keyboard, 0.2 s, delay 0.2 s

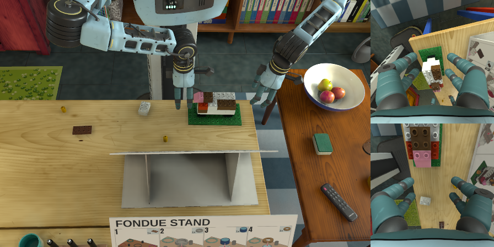R 26 870 701, 3 100 0, 1 0 -100, 67, tips 19 -40 126, 19 43 128, -19 44 129, -19 -44 130. L 273 859 702, -20 98 4, -20 0 -98, 55, tips 18 35 131, 19 -36 131, -19 -36 131, -19 35 131. Base. Camera 1001, 3 83 56, 100 -4 0

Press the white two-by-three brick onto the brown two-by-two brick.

R> a52 f9 s9 q1 x35 thumb 0 6 -2 index 0 -4 -3 middle 0 -2 -2 ring 0 2 -2 L> a55 f2 w5
